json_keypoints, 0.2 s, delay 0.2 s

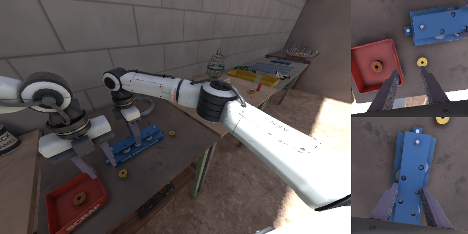R 551 23 915, 0 0 -100, -94 -35 0, 50. L 411 123 951, 0 0 -100, 36 -93 0, 48. Base. Camera 152 -28 1304, 75 -26 -61, -33 -94 0
{"right": {"points": [550.9, 23.6, 1035.3, 583.3, 35.8, 915.2, 517.8, 11.1, 915.4]}, "left": {"points": [411.4, 123.0, 1071.3, 423.5, 91.1, 951.4, 399.3, 154.7, 951.3]}, "base": [0.0, 0.0, 0.000]}

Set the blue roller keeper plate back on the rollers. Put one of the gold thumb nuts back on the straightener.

{"right": {"points": [550.8, 23.9, 1031.8, 588.0, 37.9, 911.8, 513.1, 9.7, 911.9]}, "left": {"points": [410.9, 123.1, 1071.3, 423.1, 91.1, 951.3, 399.0, 154.8, 951.2]}, "base": [0.1, 0.0, 0.000]}
